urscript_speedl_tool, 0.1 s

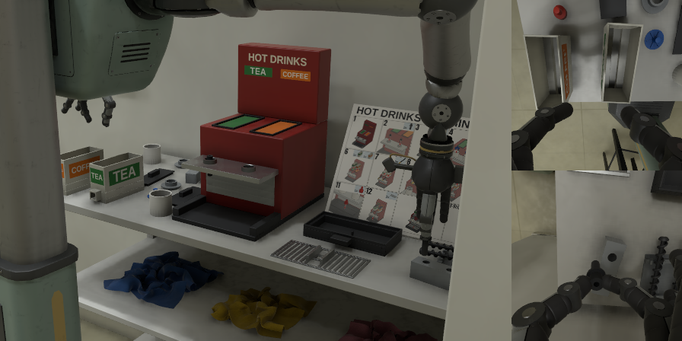R 335 459 1096, 0 100 1, 37 -1 93, 8, tips 0 -14 144, 23 79 145, 0 12 146, -23 79 145. L -411 365 1587, 0 100 0, 80 0 -60, 49, tips 0 34 145, 23 -103 129, 0 -32 146, -23 -103 129. Base. Camera 576, 0 30 95, 100 -2 0

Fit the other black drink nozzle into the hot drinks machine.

speedl(in_tool([0.176, -0.036, -0.097, 0.00, 0.00, -1.08]), a=5) # right
rq_move(255) # right
set_thumb([0.000, 0.000, 0.000]) # right
set_index([0.000, 0.000, 0.000]) # right
set_middle([0.000, 0.000, 0.000]) # right
set_ring([0.000, 0.000, 0.000]) # right
speedl(in_tool([-0.005, 0.005, -0.004, 0.00, 0.00, 0.00]), a=5) # left
rq_move(154) # left
set_thumb([0.000, 0.000, 0.000]) # left
set_index([0.000, 0.000, 0.000]) # left
set_middle([0.000, 0.000, 0.000]) # left
set_ring([0.000, 0.000, 0.000]) # left
set_base([0.000, 0.000, 0.00])
